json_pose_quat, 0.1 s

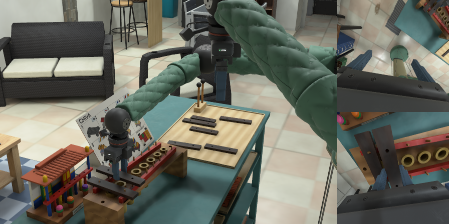R 907 18 183, 0 -1 -100, -45 -89 1, 35. L 589 320 635, 0 0 -100, 0 -100 0, 110. Base. Camera 644 1303 1003, 6 -91 -41, -100 -7 0
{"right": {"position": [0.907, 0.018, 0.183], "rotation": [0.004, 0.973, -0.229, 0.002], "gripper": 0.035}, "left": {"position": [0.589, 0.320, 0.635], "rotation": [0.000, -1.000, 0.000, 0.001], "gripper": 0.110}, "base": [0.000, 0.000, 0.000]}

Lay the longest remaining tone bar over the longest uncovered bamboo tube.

{"right": {"position": [0.907, 0.017, 0.177], "gripper": 0.000}, "left": {"position": [0.589, 0.319, 0.635], "rotation": [0.001, -1.000, 0.000, 0.001]}}
